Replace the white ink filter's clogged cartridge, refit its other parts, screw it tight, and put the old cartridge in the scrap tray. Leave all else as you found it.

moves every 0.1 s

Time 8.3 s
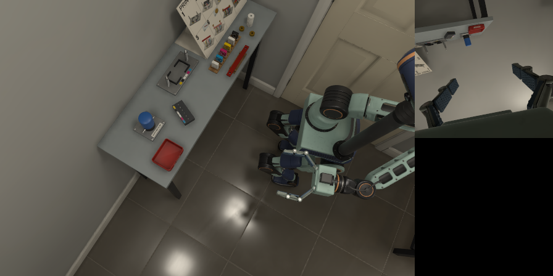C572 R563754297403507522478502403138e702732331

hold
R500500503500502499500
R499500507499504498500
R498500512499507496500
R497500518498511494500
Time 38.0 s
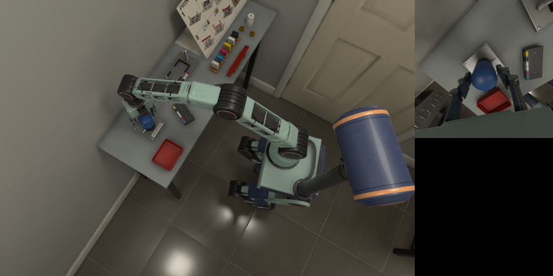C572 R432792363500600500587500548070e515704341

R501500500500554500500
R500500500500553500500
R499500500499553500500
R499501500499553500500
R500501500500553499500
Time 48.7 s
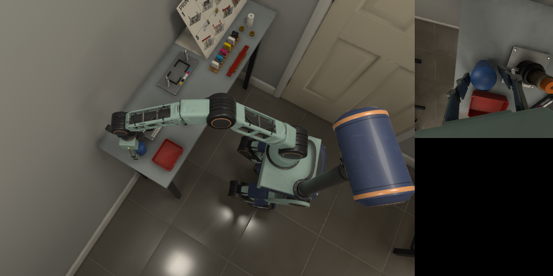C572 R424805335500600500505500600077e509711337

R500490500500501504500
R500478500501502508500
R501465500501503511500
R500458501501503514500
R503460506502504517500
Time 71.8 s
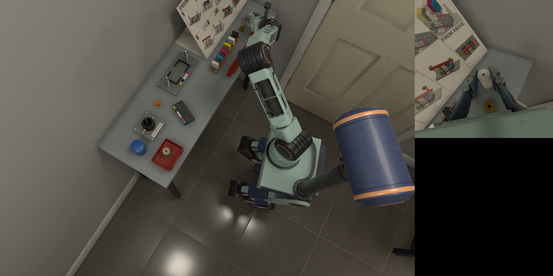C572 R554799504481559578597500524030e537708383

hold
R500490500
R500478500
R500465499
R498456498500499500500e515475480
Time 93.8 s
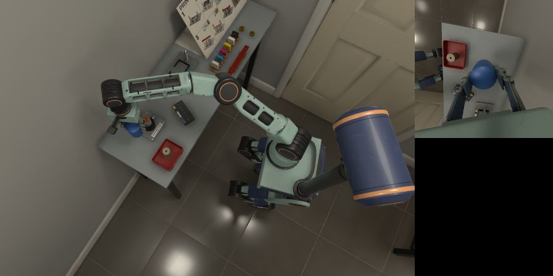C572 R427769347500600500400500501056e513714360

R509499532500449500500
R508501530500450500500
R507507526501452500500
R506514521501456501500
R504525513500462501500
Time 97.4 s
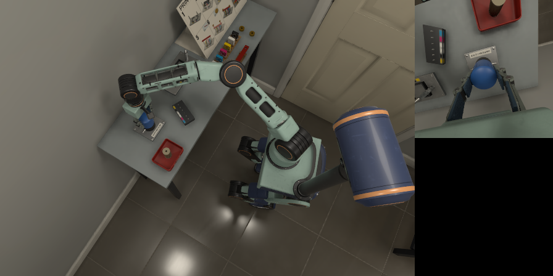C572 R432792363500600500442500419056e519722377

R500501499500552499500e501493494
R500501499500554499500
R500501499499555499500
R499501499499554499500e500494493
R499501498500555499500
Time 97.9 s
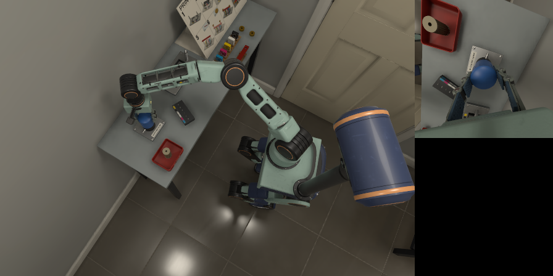C572 R432792363500600500400500507056e520717374

R499501498500554499500
R498501498499554499500
R498501498499554499500e496496491
R497502498499555499500
R497502499498555499500
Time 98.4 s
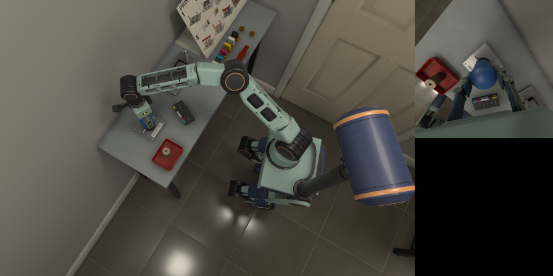C572 R433792363500600501453499589056e520712369

R497502499498555499500
R497502499499554500500e498497492
R497502499499554500500
R497502500499554500500
R497502500499553500500
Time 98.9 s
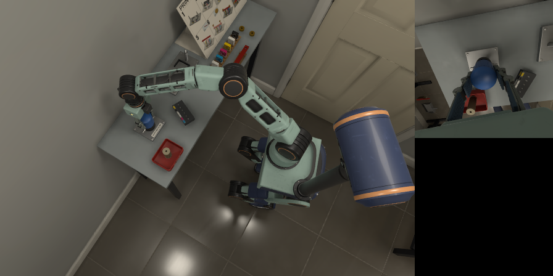C572 R433792363501600500551500586056e519710363

R497502500500554501500
R497502500500554501500e500494492
R497502501500554500500
R498502501500555500500
R498502501500554500500
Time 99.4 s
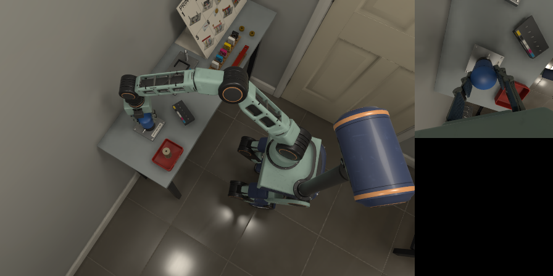C572 R432792363500600499600500503056e519707357

R498503501500555499500
R498503501500555499500e497499491
R499503501500554499500
R499503501500555498500
R499503501499554498500
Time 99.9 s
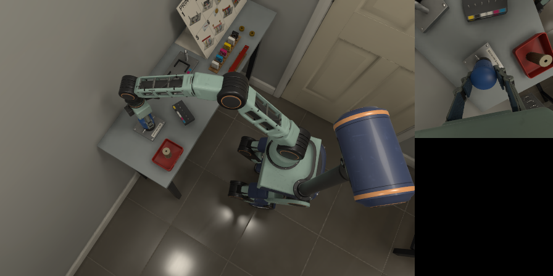C572 R432792363500600500554500416056e518705351

R499503501499551499500
R500503501499540499500e498501495
R500503500499526499500
R500503500499520499500
R500504500499518499500e495501485
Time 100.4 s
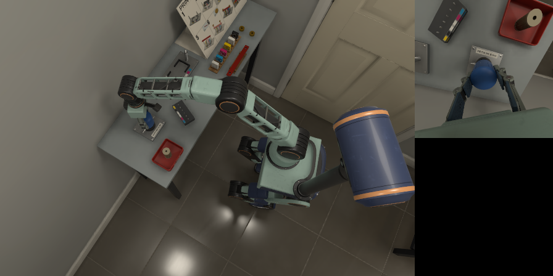C572 R432792363500600500497500400056e517704348

R500505500499518499500e491502470
R500505500499518499500e489504462
R500505500499514499500e490507467
R500504500500509499513e492507477
R500504500500504500500e496504488
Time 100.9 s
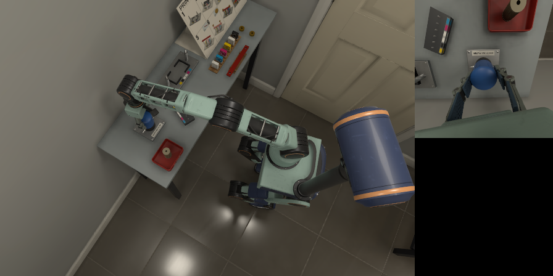C572 R432793363500600500472500404063e512706332

R500502500500501500500
hold
hold
R500501500
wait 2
R500500500500484500500
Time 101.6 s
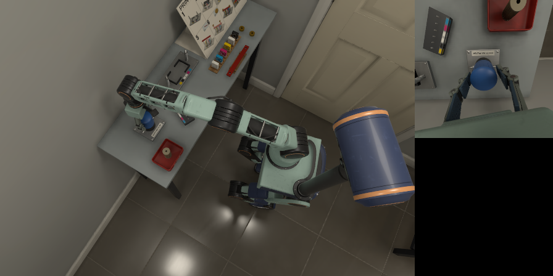C572 R432793363500600500472500404069e512707331

R500500500500468500500
R500499500500457501500
R500500500500450501500
R500500500500447501500
R500500500500447501500
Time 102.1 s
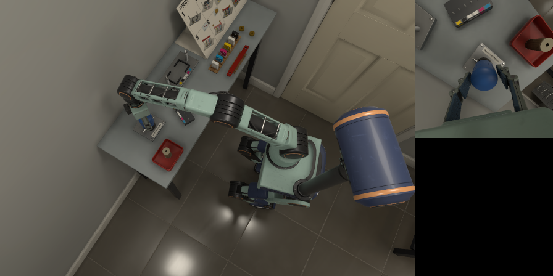C572 R432793363500600500550500413069e513705335

R500499500500447501500
R500499500501446501500
R500500500501447500500
R500500500500447500500
R500500500500446500500
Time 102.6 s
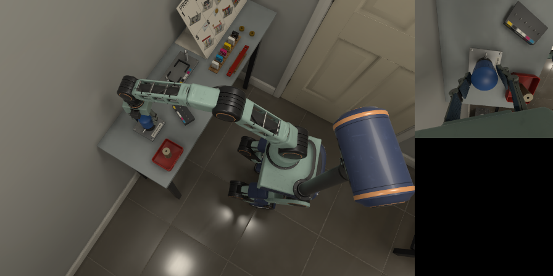C572 R432793363500600500600500495069e515705341

R500500500500447501500
R500500500500446501500
R500500500500447501500
R500500500500446500500
R500500500500447500500
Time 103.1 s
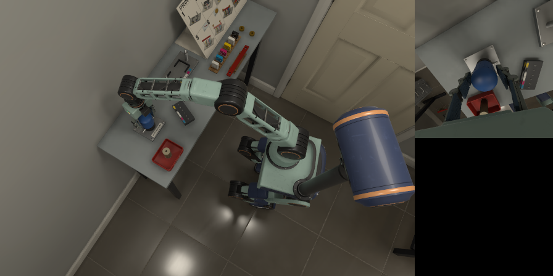C572 R432793363500600500557500582069e516705346

R500500500500447501500
R500499500500446501500
R500499500501446501500
R500500500501447500500
R501500500500447500500
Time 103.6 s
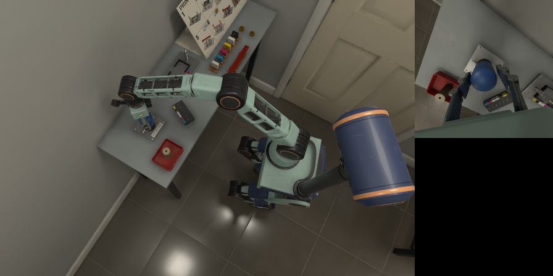C572 R432793363500600500461500592069e517705351

R500500500500447500500
R500500500500446501500
R500500499500446501500e503503514
R500500500500447501500
R500500501500447500500
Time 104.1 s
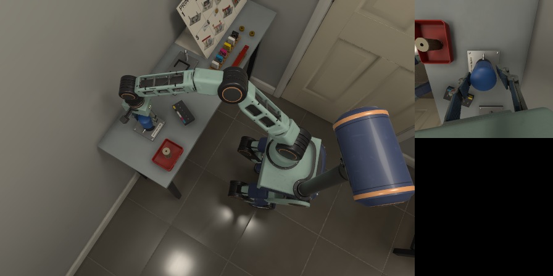C572 R432793363500600500401500517069e519707358

R500500500500447500500
R500500500500447501500
R500500500500446501500
R500499500500446501500
R500500500500446501500
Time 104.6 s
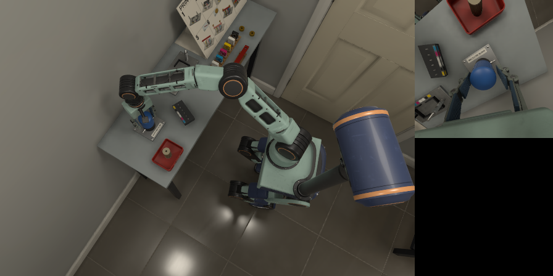C572 R432792363500600499434500425069e519710363

R500500500500450501500
R500500500501465500500
R500500500501483500500
R500500499500493500500
hold
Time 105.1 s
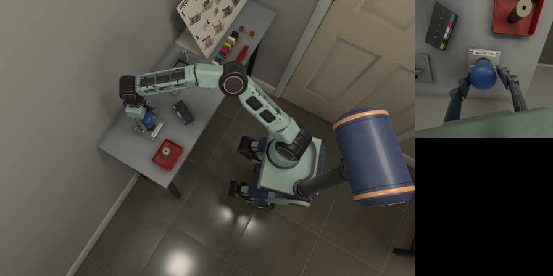C572 R432792363500600500482500402069e519711366

hold
R500500500500501500478
hold
hold
hold
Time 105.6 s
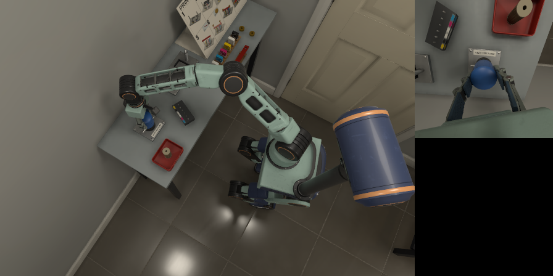C572 R432792363500600500482500402056e519711366

hold
hold
hold
hold
R500501500500512500500
R500501500499525500500
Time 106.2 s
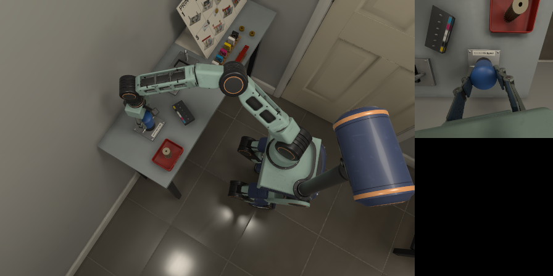C572 R432792363500600500470500405056e519711366

R500501499499538500500
R500501499499548500500
R500501499499553499500
R499501499499554499500e498498493
R499501499499554500500
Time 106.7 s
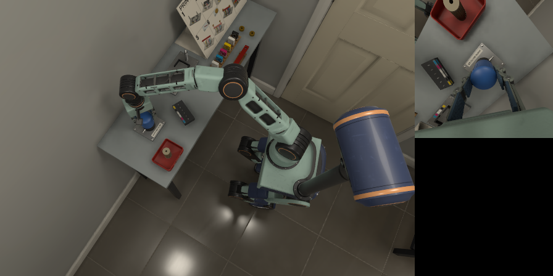C572 R432792363500600500406500467056e519708361

R499502499499554500500
R499502498499554499500
R498502498499555499500
R498502498499555499500
R498502499499554499500
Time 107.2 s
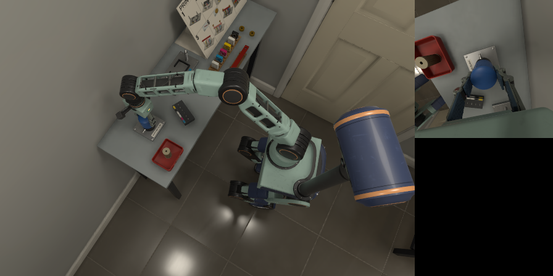C572 R433793363500600500422500563056e519706355

R498502499499555499500
R497502499499554499500
R497502499499554499500
R497502499498554499500
R497503500498555500500
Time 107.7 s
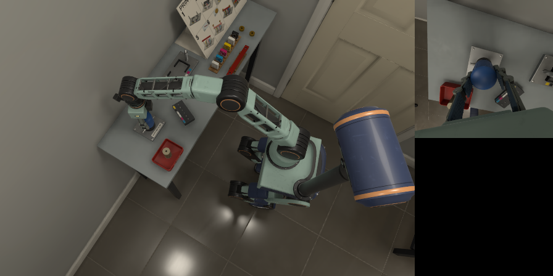C572 R433793363501600501512499599056e517704349

R497503500498555500500
R497503500498554500500
R497503501499555500500
R497503501499554501500
R497503501499555501500
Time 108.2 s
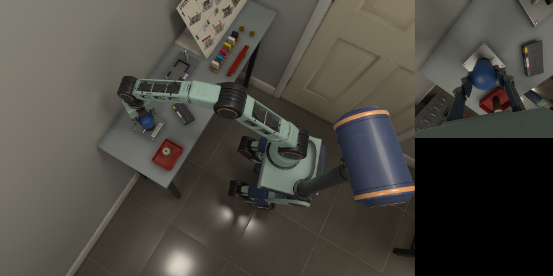C572 R432793363501600500591499542056e516704343

R498503501499554500500
R498503501499555500500
R498503501500554500500e499501494
R498504501500554500500
R499504501500554500500
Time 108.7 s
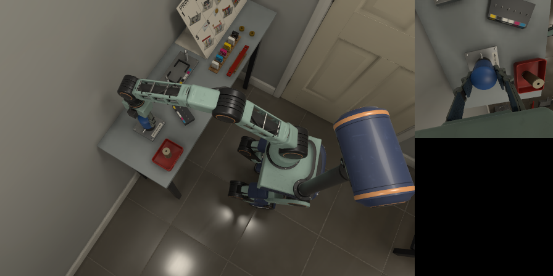C572 R432793363500600499583500445056e515705339

R499504501500555499500
R499504501500554499500
R499504501500554499500
R499504501499554498500
R499504501499551498500
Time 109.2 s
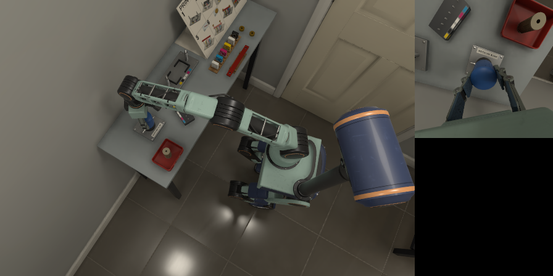C572 R432793363500600500497500400056e513706333

R499504500499535499500
R499504500499518500514
R499504500499507500500
hold
hold
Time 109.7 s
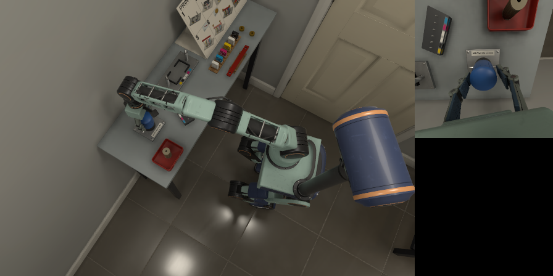C572 R432794363500600500472500404070e512707331

hold
hold
hold
R501500500500485500500
R500500500500468500500
R500500501500456500500
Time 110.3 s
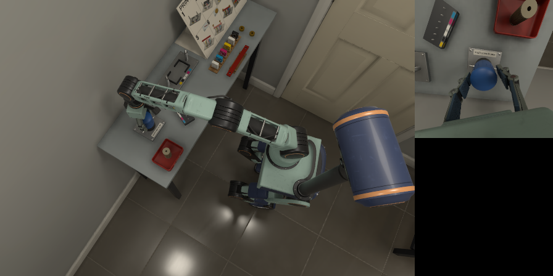C572 R432794363500600500494500400070e512706332

R500500500500449501500
R500500500500447501500
R500499500501446501500
R500499500501446501500
R500499500500446501500
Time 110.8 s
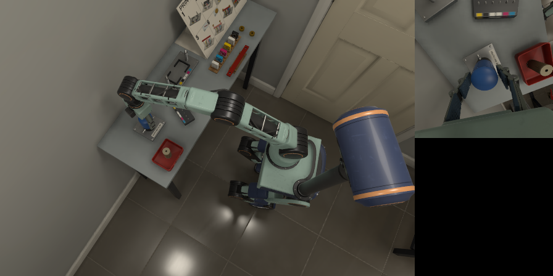C572 R432794363500600500580500440070e514705337

R500500501500447500500
R500500500500447500500
R500500499500446501500
R500500500500446501500
R500500500500446500500
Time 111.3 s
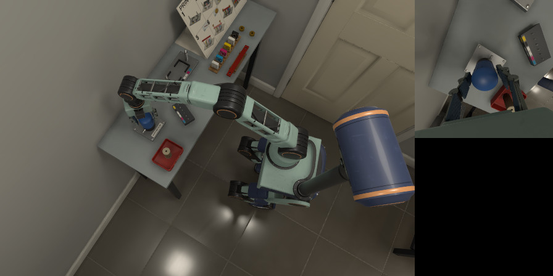C572 R432794363500600500593500536070e516705343

R500500500500447500500
R500500500500446501500
R501500500500447501500
R500500500500446501500
R500500500500446501500
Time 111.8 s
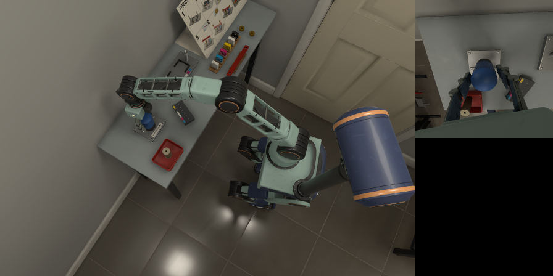C572 R432794363500600499520501598070e517705348

R500500500501447501500
R500500500501447500500
R500500500500447500500
R500500500500447501500e502503514
R500499500500446501500
